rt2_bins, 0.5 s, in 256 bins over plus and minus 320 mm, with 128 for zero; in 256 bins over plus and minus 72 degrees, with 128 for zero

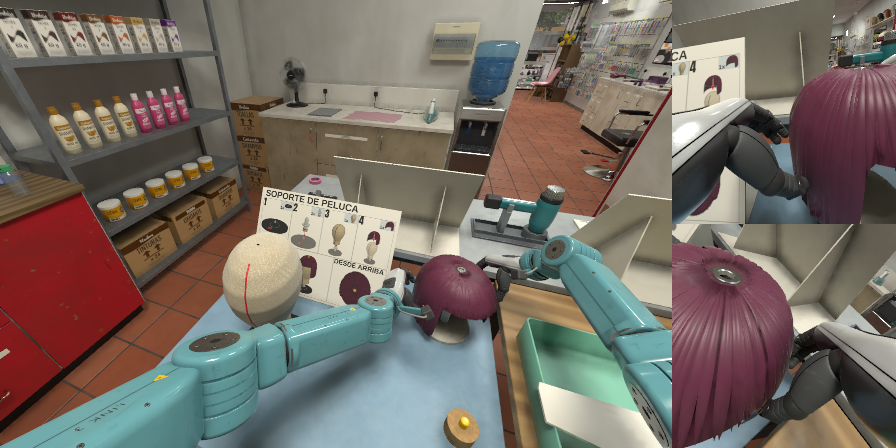R 681 -319 105, -6 18 -98, 98 22 -2, 60, tips 14 9 124, 21 84 125, 4 84 125. L 653 -139 102, 34 -58 -74, -94 -16 -30, 60, tips 14 -9 124, 21 -84 126, 4 -85 125. Base. Head 6 34. Camera 160 9 634, 83 8 -56, 10 -100 0

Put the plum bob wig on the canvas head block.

0 128 130 128 128 128 128 96 129 128 128 128 128 128 128 128 128 129 125 128 128 128 128 96 129 128 128 128 128 128 128 128 128 128 128 128 128 128
